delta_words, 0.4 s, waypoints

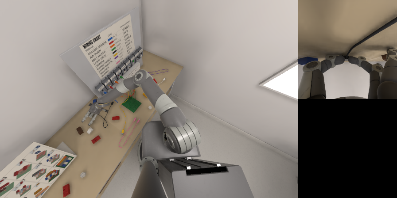R -559 910 343, -70 71 -5, -7 -14 -99, 9, tips 0 -20 159, 30 117 164, 0 12 160, -30 104 173. Base. Head -4 62. Camera 921, 0 88 47, 100 0 0

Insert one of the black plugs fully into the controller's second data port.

R left 1 up 7 away 1 tipaway 1 close 9t500519488i500491507m500473481r500503498 B500500500 E501500
